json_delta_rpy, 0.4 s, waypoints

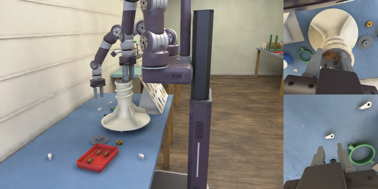R 547 -158 109, 1 0 -100, -66 -76 -1, 32. L 246 29 291, -1 1 -100, 30 95 1, 42. Base. Camera -159 1135 548, 28 -92 -29, -96 -28 -4

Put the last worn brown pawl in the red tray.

{"right": {"position": {"x": -0.4, "y": -0.1, "z": -0.5}, "grip": 0.49}, "left": {"position": {"x": -0.9, "y": 0.0, "z": -2.1}, "rotation": {"roll": 0.0, "pitch": -0.5, "yaw": 0.0}, "grip": 0.02}}
